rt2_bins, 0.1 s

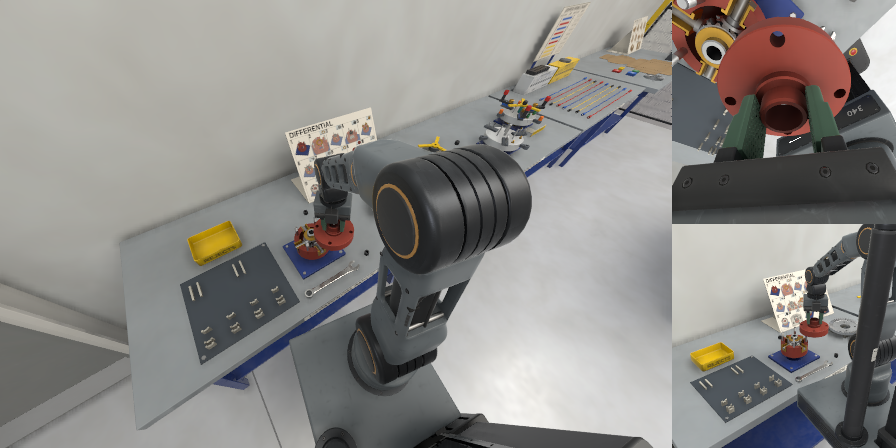R 395 -18 1059, 0 -1 -100, -49 -87 0, 40. Base. Camera 11 137 1564, 58 -25 -77, -39 -92 0

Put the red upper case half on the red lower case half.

0 129 129 131 128 128 128 255 128 128 128
